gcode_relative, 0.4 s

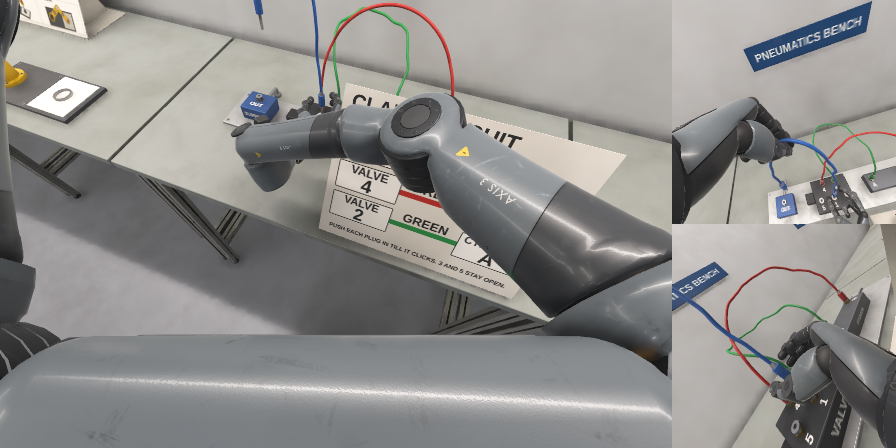R 674 35 124, 100 -1 -4, -1 -100 6, 35, tips 17 22 123, 26 74 125, 6 73 125, -13 40 66. L 730 101 479, -6 -33 -94, -97 24 -3, 0, tips 16 -43 124, 24 -51 125, 6 -46 124, -14 -43 57. Base. Head 0 62. Camera 115 0 558, 47 0 -88, 0 -100 0

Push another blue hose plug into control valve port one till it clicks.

T1 G91 G1 X-0.6 Y-0.7 Z1.0 A0.0 B0.0 C0.0 S15.9
T1 M100 (thumb) 0.3 10.3 -1.2
T1 M100 (index) -0.4 -7.2 -1.0
T1 M100 (middle) 0.0 -6.8 -1.2
T1 M100 (ring) 0.0 -0.8 -0.5
